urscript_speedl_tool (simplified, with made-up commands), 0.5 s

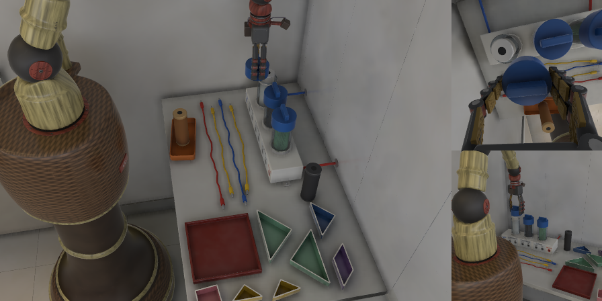R 102 986 1237, 0 100 -1, 2 -1 -100, 78. Camera 1273, 0 75 66, 100 0 0

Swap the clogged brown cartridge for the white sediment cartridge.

speedl(in_tool([0.083, -0.084, 0.074, 0.00, 0.01, -0.12]), a=5)
rq_move(123)
